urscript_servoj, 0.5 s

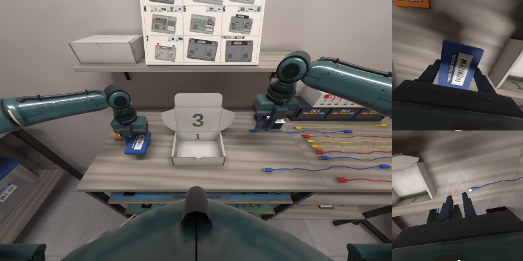R joints 91 53 -84 106 92 -96 53, 449 -237 993, 1 0 -100, 0 -100 0, 23. L joints 91 51 -100 101 89 -80 51, 462 240 900, -1 0 -100, 1 -100 0, 77. Torso joints 386. Base. Head 0 45. Camera 111 0 1317, 71 0 -71, 0 -100 0
servoj([1.5905, 0.9216, -1.4709, 1.8485, 1.6096, -1.6756, 0.9321]) # right
rq_move(201) # right
servoj([1.5796, 0.8850, -1.7521, 1.7710, 1.5477, -1.4037, 0.8931]) # left
rq_move(77) # left
set_torso([0.386])
set_base([0.000, 0.000, 0.0000])
set_head([0.0013, 0.7847])

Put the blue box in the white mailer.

servoj([1.5880, 0.9226, -1.4721, 1.8497, 1.6074, -1.6726, 0.9320]) # right
servoj([1.5911, 0.5721, -1.7215, 1.6633, 1.5841, -1.4323, 1.0939]) # left
rq_move(87) # left
set_torso([0.388])
set_head([0.0026, 0.7844])
